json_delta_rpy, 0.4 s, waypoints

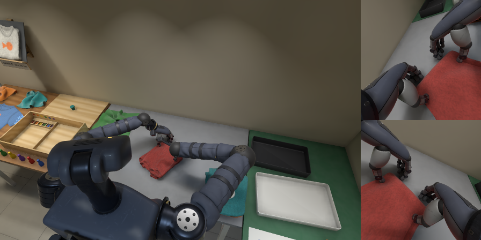R 518 -57 26, -5 19 -98, 97 -23 -9, 46, tips 15 17 124, 21 78 125, 4 77 125, -12 78 122, -28 80 109. L 582 45 24, -19 -4 -98, -63 77 9, 45, tips 15 -17 124, 21 -77 125, 4 -78 125, -13 -77 121, -28 -80 109. Base. Camera -121 -270 1020, 66 20 -72, 27 -96 -2

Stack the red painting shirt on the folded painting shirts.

{"right": {"position": {"x": 0.4, "y": 0.0, "z": -7.4}, "rotation": {"roll": 0.3, "pitch": -0.1, "yaw": 0.0}, "thumb": {"thumb_x": 0.1, "thumb_y": -0.5, "thumb_z": 0.0}, "index": {"index_x": 0.1, "index_y": 0.3, "index_z": 0.0}, "middle": {"middle_x": 0.0, "middle_y": -0.1, "middle_z": 0.0}, "ring": {"ring_x": -0.1, "ring_y": 0.6, "ring_z": -0.1}, "little": {"little_x": 0.1, "little_y": 0.5, "little_z": 0.0}}, "left": {"position": {"x": -0.3, "y": 0.1, "z": -7.2}, "rotation": {"roll": -0.4, "pitch": 0.3, "yaw": -0.3}, "thumb": {"thumb_x": 0.0, "thumb_y": 0.2, "thumb_z": 0.0}, "index": {"index_x": 0.0, "index_y": -0.1, "index_z": 0.0}, "middle": {"middle_x": 0.0, "middle_y": -0.1, "middle_z": 0.0}, "ring": {"ring_x": 0.0, "ring_y": -0.2, "ring_z": 0.0}, "little": {"little_x": 0.0, "little_y": -0.2, "little_z": 0.0}}, "base": {"forward": 0.2, "left": 0.0, "turn_left": 0.0}}
